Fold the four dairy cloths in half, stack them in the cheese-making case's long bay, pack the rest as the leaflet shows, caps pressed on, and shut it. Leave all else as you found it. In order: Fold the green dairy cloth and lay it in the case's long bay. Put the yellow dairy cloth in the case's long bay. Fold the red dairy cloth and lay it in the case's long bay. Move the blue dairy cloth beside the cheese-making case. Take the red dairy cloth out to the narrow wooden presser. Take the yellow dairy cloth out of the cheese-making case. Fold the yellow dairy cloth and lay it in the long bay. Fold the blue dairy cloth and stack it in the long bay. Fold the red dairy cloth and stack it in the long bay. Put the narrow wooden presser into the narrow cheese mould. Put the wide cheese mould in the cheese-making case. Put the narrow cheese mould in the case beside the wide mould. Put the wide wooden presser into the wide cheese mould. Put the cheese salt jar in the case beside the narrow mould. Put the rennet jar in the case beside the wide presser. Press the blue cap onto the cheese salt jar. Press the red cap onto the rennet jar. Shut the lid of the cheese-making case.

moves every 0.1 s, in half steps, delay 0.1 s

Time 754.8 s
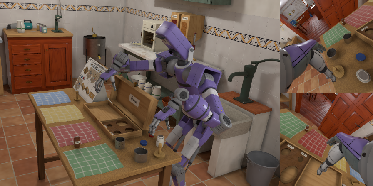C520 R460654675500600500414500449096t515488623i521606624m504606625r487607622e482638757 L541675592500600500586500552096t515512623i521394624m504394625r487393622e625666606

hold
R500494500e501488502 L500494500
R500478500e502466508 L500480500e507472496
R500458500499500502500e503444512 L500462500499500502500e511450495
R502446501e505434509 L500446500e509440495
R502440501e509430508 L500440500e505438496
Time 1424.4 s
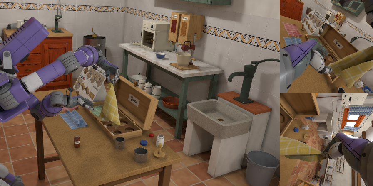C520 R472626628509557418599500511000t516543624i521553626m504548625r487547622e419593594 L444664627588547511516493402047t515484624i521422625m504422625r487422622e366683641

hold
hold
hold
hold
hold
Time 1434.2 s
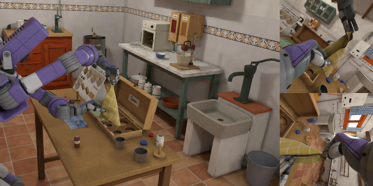C520 R472626625510565425599501514000t516543624i521553627m504548625r487547622e422590587 L463662617597522489484522404000t515460625i521451625m506453625r487453622e373671659

R507500475519492507500 L493482506520510517500e507474531
R507498475519492507500 L493482506517510516500e504478528
R505500475518492505500 L493482506517510516500
R505500475520492504500 L495480506519510515500
R507500475519492507500 L495482506519510515500
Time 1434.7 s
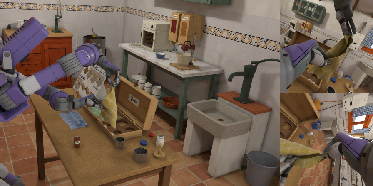C520 R474627619512577438597502522000t516543624i521553626m504548625r487547622e426588571 L461658619591538486472535411000t515460625i521451625m506453625r487453622e375664666

R507500473519492507500 L495482506517510516500
R507500475518492505500 L493482506517508516500
R507500475518492505500 L493482506519510515500e506466521
R507500473519492507500 L495480506519510515500e507462523
R507500473521492506500 L495482506517510516500e507456523
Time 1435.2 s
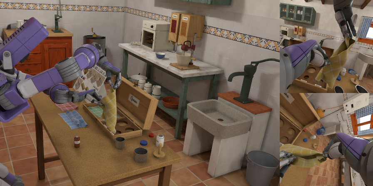C520 R476627612512587453595503530000t516543624i521553626m504548625r487547622e429589556 L459653620584553486459545420000t515460625i521451625m506453625r487453622e376658672

R507502475521492506500 L495482506517510516500e506458519
R507502475518492505500 L493482506520510517500e505462517
R507502475518494505500 L493482506519508515500e504466513
R507500475518494505500 L495482506517508516500
R505502475519492507500 L495482504517510516500
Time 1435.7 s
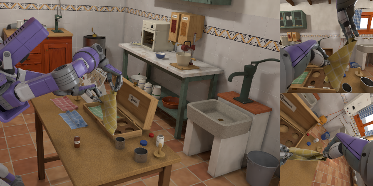C520 R477627606511595470593501537000t516543624i521553626m504549625r487547622e429593541 L458649622574566490446550432000t515460625i521451625m506453625r487453622e377647677

R503504476519492507500 L495482504517510516500
R503504480518492505500 L495482506519510515500
R500506485516494506500 L495482506519510515500
R496510493514496506500 L495482506517510516500
R493510498512498505500 L495480506517510516500
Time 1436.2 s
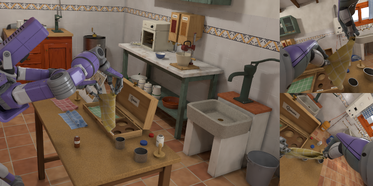C520 R478629602507599486590500544000t515544624i521553626m504549625r487547622e428599529 L456645623564577496433552447000t515460625i521451625m506453625r487453622e378639679

R492512500510498505500 L495482506517510516500e502460506
R490514501511498507500 L495482506520510517500
R488514502511498507500 L495482506519508515500
R488514503512498507500 L495480506517508516500
R488514503512498505500e495506485 L495482506517510516500
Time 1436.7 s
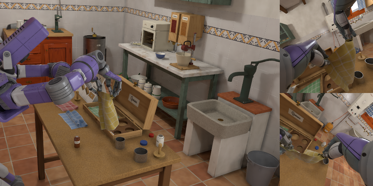C520 R475632603502600496589500545000t515544624i521553626m504549625r487547622e428602525 L454641625552585505422549461000t515460625i521451625m506453625r487453622e378630681

R488514503510500505500 L495482506519510515500
R488512503510498505500 L495482506519510515500
R488516503511498507500 L497482505517510516500
R490514501512498507500 L497482505517510516500
R490514501512498507500 L495482506517510516500
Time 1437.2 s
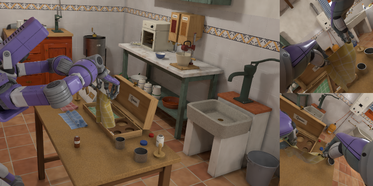C520 R472636604496600506588501547000t515544624i521553626m504549625r487547622e427605521 L453636627540590515413542476000t515460625i521451625m506453625r487453622e378622680

R488514503510498505500 L495482506519508515500
R488514503510498505500 L495484506519508515500
R488514503512498507500 L495484506517510516500
R490516503512500507500 L495484506517510516500
R488514503510500505500 L495484504519510515500
